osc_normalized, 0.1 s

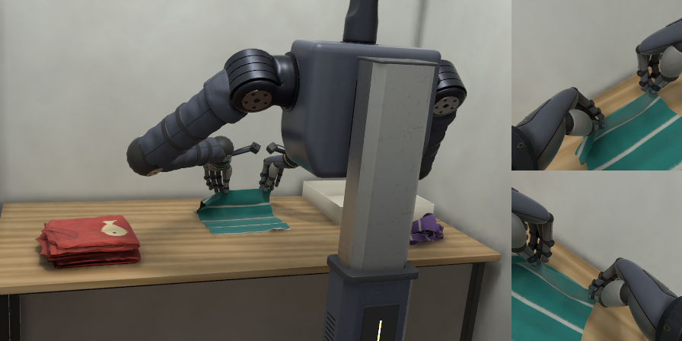R 614 -25 89, 21 21 -96, 96 13 24, 0, tips 15 38 126, 22 52 126, 3 53 126, -13 47 122, -27 49 109. L 603 107 89, 22 -22 -95, -97 5 -24, 0, tips 15 -39 126, 21 -54 126, 3 -50 127, -12 -47 122, -28 -49 109. Base. Camera -1134 630 610, 91 -32 -24, -32 -95 7

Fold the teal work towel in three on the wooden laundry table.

[-0.040, 0.000, 0.024, 0.006, -0.034, 0.012, 1.00, 0.000, 0.000, 0.000, 0.000, 0.000, 0.000, 0.000, 0.000, 0.000, 0.000, 0.000, 0.000, 0.000, 0.000, 0.000, -0.035, -0.006, 0.025, 0.000, -0.024, 0.002, 1.00, 0.000, 0.000, 0.000, 0.000, 0.000, 0.000, 0.000, 0.000, 0.000, 0.000, 0.000, 0.000, 0.000, 0.000, 0.000, 0.000, 0.000, 0.000]
